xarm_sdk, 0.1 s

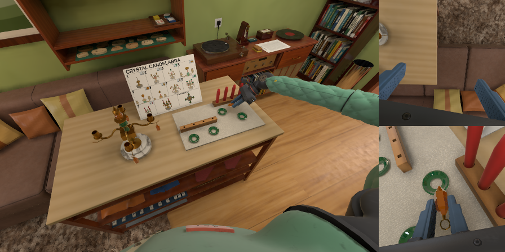R 774 -423 64, 6 70 -72, 100 -7 1, 19. L 538 597 556, 0 0 -100, 0 100 0, 110. Base. Head -9 50. Camera 136 -70 706, 63 -7 -78, -16 -99 -4
right.set_servo_cartesian([773.5, -422.7, 63.8, 179.0, -44.2, 86.7])
right.set_gripper_position(150)
left.set_servo_cartesian([538.3, 597.2, 556.3, 180.0, -0.2, -179.9])
left.set_gripper_position(850)
base.move(0.0, 0.0, 0.0)
head.move(-9.3, 50.1)

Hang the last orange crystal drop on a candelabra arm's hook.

right.set_servo_cartesian([753.8, -376.8, 88.7, 179.1, -44.3, 86.6])
right.set_gripper_position(1)
left.set_servo_cartesian([536.6, 600.1, 557.3, 180.0, -0.1, -179.7])
base.move(0.0, -0.1, 0.0)
